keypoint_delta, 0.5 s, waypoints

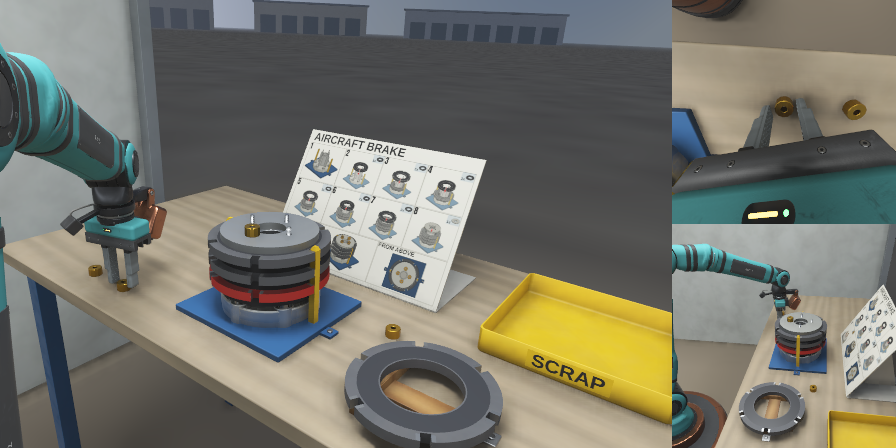R -388 458 886, 0 100 0, -94 0 35, 34. Camera 482, 1 35 94, 100 -4 0

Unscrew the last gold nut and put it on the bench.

R511392496483500477516500523
